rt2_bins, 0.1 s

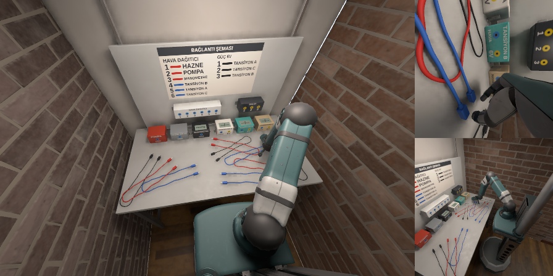R 569 -344 25, 10 -64 -76, 99 15 0, 16, tips 15 25 124, 16 68 125, 6 44 74. Base. Head -7 50. Camera 17 164 811, 64 -8 -77, -12 -99 0

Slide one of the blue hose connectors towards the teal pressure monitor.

0 128 128 125 128 128 128 212 128 128 128 128 128 128 128 128 128 128 128 128 128 128
